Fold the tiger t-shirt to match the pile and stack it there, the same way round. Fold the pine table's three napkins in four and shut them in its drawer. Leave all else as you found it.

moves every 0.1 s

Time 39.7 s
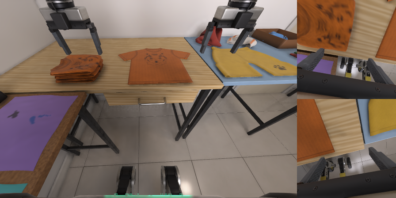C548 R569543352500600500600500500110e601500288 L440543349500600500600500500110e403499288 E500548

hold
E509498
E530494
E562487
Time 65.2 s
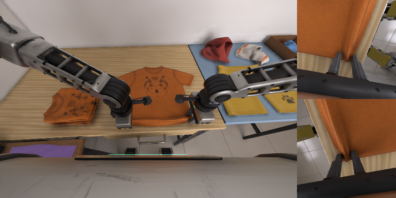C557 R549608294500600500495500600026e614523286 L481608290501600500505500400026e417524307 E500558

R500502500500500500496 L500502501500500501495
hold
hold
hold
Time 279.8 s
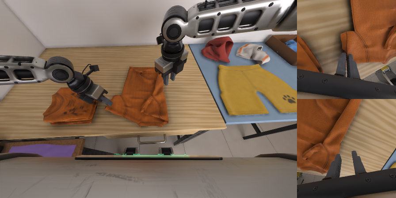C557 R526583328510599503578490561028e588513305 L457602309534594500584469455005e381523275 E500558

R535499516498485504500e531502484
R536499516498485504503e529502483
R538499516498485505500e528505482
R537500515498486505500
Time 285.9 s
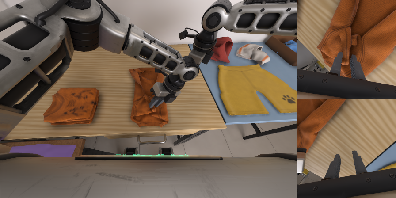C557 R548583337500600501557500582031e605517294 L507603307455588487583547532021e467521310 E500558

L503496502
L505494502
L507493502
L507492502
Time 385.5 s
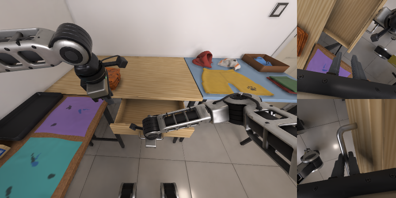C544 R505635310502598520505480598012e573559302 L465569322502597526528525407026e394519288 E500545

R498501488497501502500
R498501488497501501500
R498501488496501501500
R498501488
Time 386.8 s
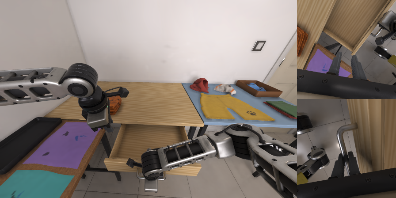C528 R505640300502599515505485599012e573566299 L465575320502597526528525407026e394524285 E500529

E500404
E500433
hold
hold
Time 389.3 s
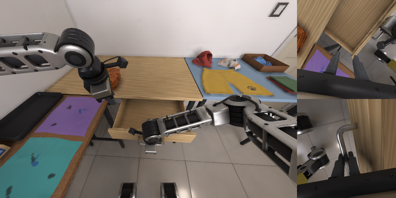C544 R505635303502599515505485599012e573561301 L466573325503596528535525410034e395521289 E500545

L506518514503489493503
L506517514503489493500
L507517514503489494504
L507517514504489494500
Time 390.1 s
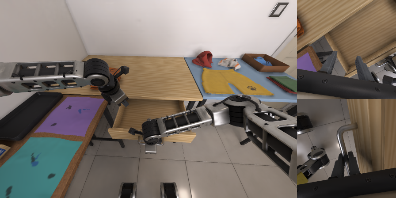C544 R505635303502599515505485599012e573561301 L472588337510591539568522430048e398531292 E500545

L506517514503489493504
L506517514504490493500
L506517514504490494504e506510504
L505517514503489494500
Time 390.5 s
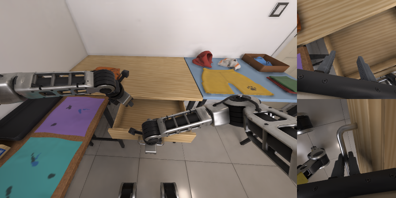C544 R505635303502599515505485599012e573561301 L474595343512588545580518443056e400537294 E500545

L505517515503489494503
L506517514503489493500
L506516514504489493504
L505516514504489494500
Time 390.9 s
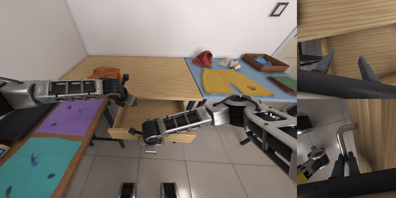C544 R505635303502599515505485599012e573561301 L477603350513585552590512458063e404543295 E500545

L505517514503489494504
L506517514503489493500
L506517514503489493503
L505517514503489494500
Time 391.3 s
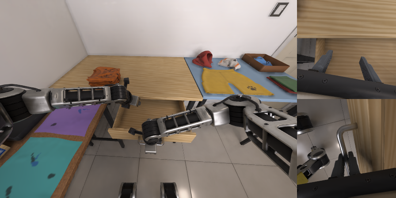C544 R505635303502599514505485599012e573561301 L479610356511581557597504475070e408550296 E500545

L505515513503490494500
L503509508503494496500
hold
hold
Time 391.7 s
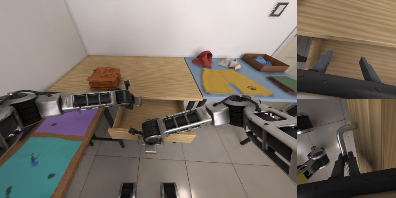C544 R505635303502599514505485599012e573561301 L481615360510578561599500484070e411555297 E500545

hold
L492491495498503503500e493488500
L484482490496506506500e485480498
L481479488496507507500e483479496
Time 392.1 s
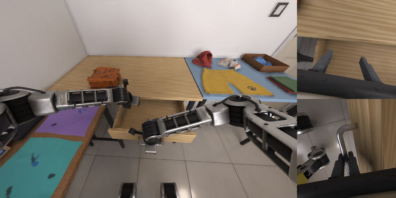C544 R505635303502599514505486599012e573561301 L477611357509580559598503480070e408550296 E500545

L482481487496507507500
L482481487496506507500
L482482486496506507500
L482484487496507507500
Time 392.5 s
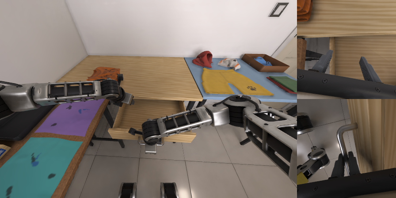C544 R505635303502599514505486599012e573561301 L469603352506584553594512470070e401543293 E500545

L482486487496507507496
L482488486496507506500
L481489484496508505497
R498501503501501501500 L479489483496509505500
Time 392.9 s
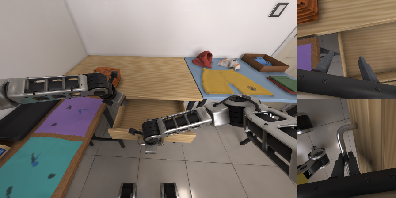C544 R505635303502599514505486599012e573561301 L461597345504588548589518458063e394538288 E500545

R499500505503501501500 L478488482496509505496
R499500510504501501500 L477489481496509504500
R499500515505501500500 L477489481496509504496
R500500520505501500500e498495503 L477490481496509505500
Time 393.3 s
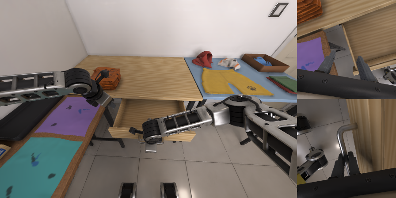C544 R505635305501598518505482598012e573561301 L451592337505591542581521445055e386534279 E500545

R500500522505501500500e498495503 L477490481496509505497
R500500525505501500500e498496502 L478492481495509504500
R500500527506501500500e498496502 L479492482495509504496
R500500529506501500500 L481493483496509505500
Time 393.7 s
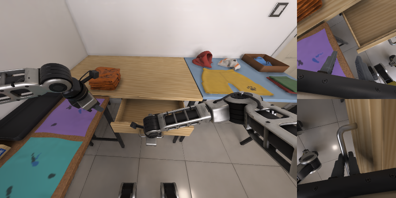C544 R505635314501597523505477597012e573558302 L442588328504593535570523433048e379531269 E500545

R501500529505501500500 L482494485496509505496
R501500531505501500500 L485495487496509505500
R501500532505501500500 L488496489496509504496
R501500532506501499500 L491497493496509504500
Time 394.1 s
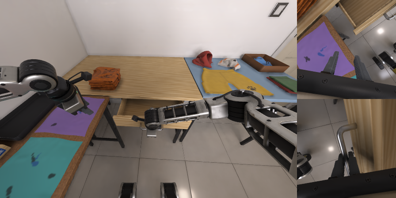C544 R506635326501596528505472596012e573557303 L435585322502595530559523422040e376530263 E500545

R501500531506501499500 L494499496496508504500
R501500530505501500500 L497500498497505503500
R501499530505501500500
R501499528505501500500 L500500500
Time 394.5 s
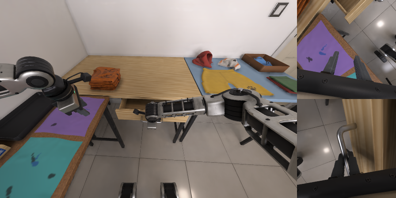C544 R507635338502594534504466594012e571557303 L434585321500597526551522417040e376529262 E500545

R501499526505501500500e495497502
R501499523505501500500e493497503
R501499522504501500500
R501499520504501500500
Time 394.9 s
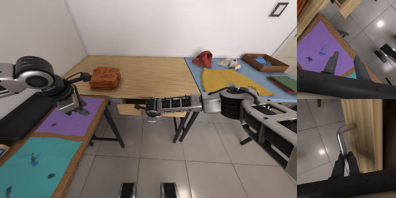C544 R507635348502592539504461592012e569555304 L434584321500597526551522417040e376529263 E500545

R501499519504501500500
R501499517503501500500
R501499517503501500500
R501499516503501500500
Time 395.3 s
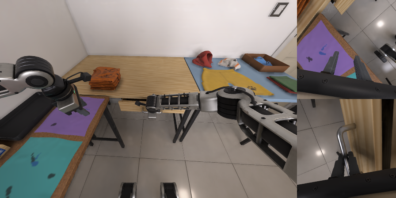C544 R508635356502590543504457590012e566556304 L434584321500597526551522417040e377529262 E500545

R501499515503501500500
R501498513504502500500
R501498511504502500500
R501499509
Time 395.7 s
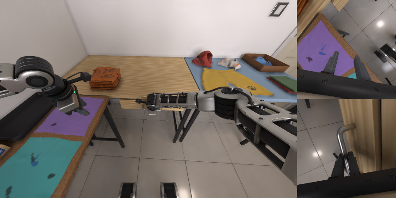C544 R508635361502589546505454588012e565556304 L434584321500597526551522417040e376529262 E500545

R500499507
R501499505
R501499504
R501499503
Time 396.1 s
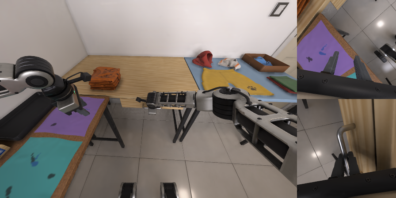C544 R508635364502588547505453588012e563556305 L434584321500597526551522417040e377529262 E500545

R501499502
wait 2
R500499500
R500500500500501500510
R500500500500501500503
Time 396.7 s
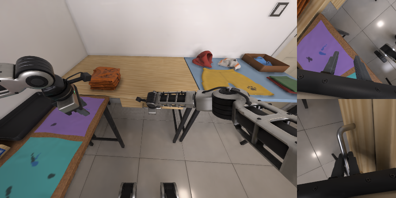C544 R508635364502588547505453588022e563556305 L434584321500597526551522417040e377529262 E500545

R500500499500501500508
hold
hold
hold
R500499499
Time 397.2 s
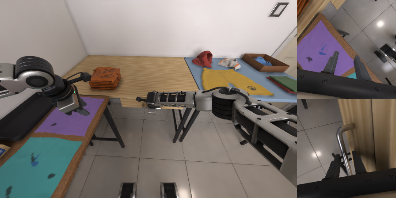C544 R508635364503588547505453588030e563556305 L434584321500597526551522417040e377529262 E500545

R500494497
R499488495
R499480490e510486503
R499473487e512482504
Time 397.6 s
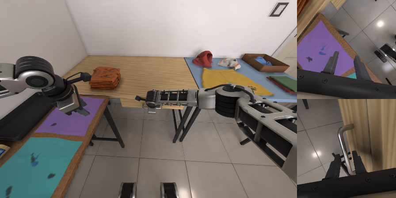C544 R508629362503588547505453588030e566553305 L434584321500597526551522417040e377529262 E500545

R500472485
R499474484
R501477485499502501500
R503479486498505502503
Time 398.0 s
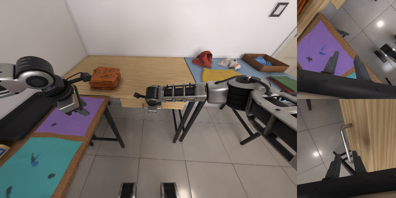C544 R508618355503588547507453588030e571547306 L434585321500597526551522417040e377529262 E500545

R506481486497506503500
R509482486496505503500
R512482486497505502500
R515482485497506502500
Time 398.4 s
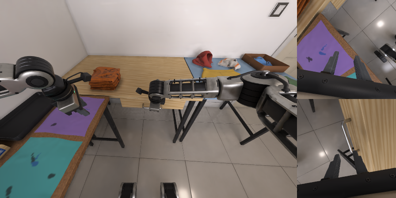C544 R512610349503591542516458589033e578543305 L434584321500597526551522417040e376529262 E500545

R518482485497506503500
R521483485497505503500e523488493
R524483485497505502503
R526483485497506502500
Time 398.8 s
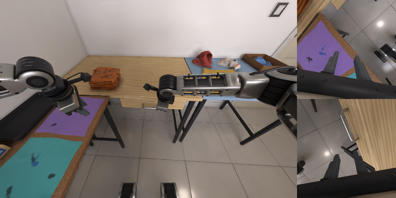C544 R521602342502592539525462589036e588539302 L434585321500597526551522417040e377529262 E500545

R528484484496506502500
R531485484496505502500
R533485484497505503500
R536486484497506503500
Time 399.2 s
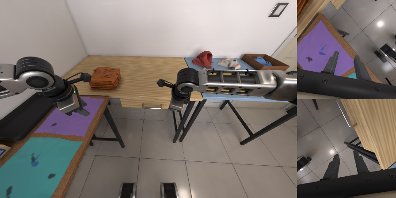C544 R534595335502594534534468588036e602536294 L434585321500597526551522417040e377529262 E500545

R538486484497506502503
R540486484497505502500
R542487484497505502500
R544488483497506502500e531491460
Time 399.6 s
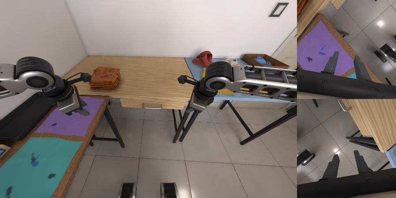C544 R552589328501595530542473586039e616533280 L434585321500597526551522417040e377529262 E500545

R545489483497506502500e529492456
R543490484497505503500e524496456
R527494490
R509498496499501500500
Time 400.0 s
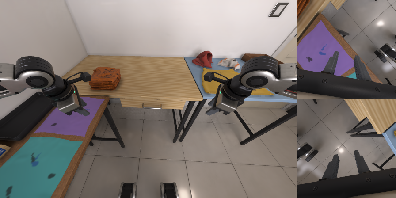C544 R568585321499596527549477584039e626530263 L434584321500597526551522417040e376529263 E500545

hold
hold
E500498
E500481
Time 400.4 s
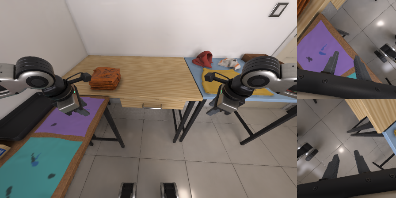C544 R569584321499597526549478584039e626530263 L434585321500597526551522417040e376529262 E500545

E500455
E500431
E500425
E500443
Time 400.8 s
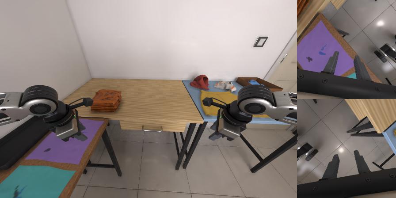C531 R568589319500597526549477584039e626535261 L434589319500597526551522417040e376534260 E500531

hold
hold
hold
hold
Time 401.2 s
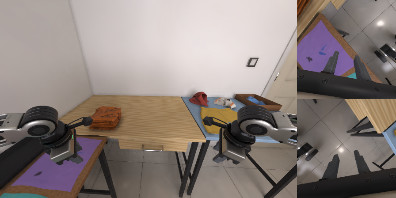C524 R568591318500597526549477584039e626537260 L433591318500597526551522417040e376536259 E500525

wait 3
B501500498
B502500493
B505500487
B507500481
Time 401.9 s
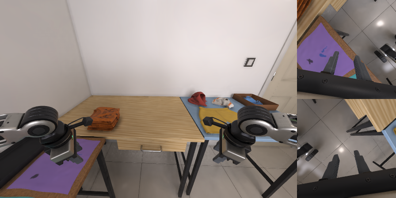C524 R568591318500597526549477584039e626537260 L433591318500597526551522417040e377536259 E500525

B509500475
R501500500 B512500470
B514499464
B516499459
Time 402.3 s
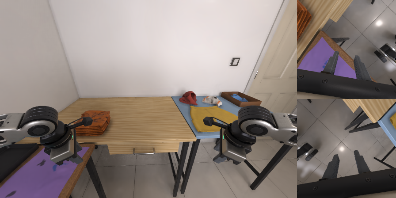C524 R569591318500597526549477584039e626537260 L434591318500597526551522417040e377536259 E500525

L501500501 B517499453
B519499448
B521499444
B523499440
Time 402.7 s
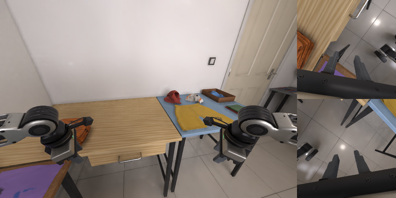C524 R569591318500597526549477584039e626537260 L434591318500597526551522417040e377536260 E500525

B524499436
R501500500 B526498431
B527498428
L501500500 B528498425
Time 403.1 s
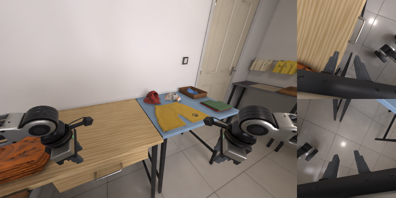C524 R569591318500597526549477584039e626537260 L434591318500597526551522417040e377536260 E500525

R500500499 B529498423
B530498420
B531498418
B531498417
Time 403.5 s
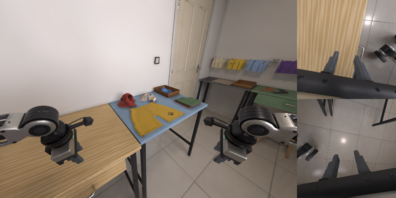C524 R569591318500597526549477584039e626537260 L434591318500597526551522417040e377536260 E500525

B532497416
B532497415
B532498415
B531498416
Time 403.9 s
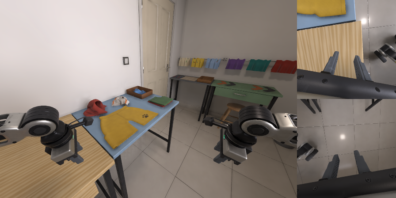C524 R569591318499597526549478584039e626537259 L434591318500597526551522417040e377536260 E500525

R500500500 B531498417
B531497417
B531497419
B530498421
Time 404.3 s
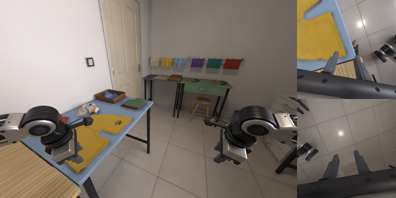C524 R569591318499597526549477584039e626537260 L434591318500597526551522417040e377536260 E500525

B529498423
B528498426
B526498429
B525499433
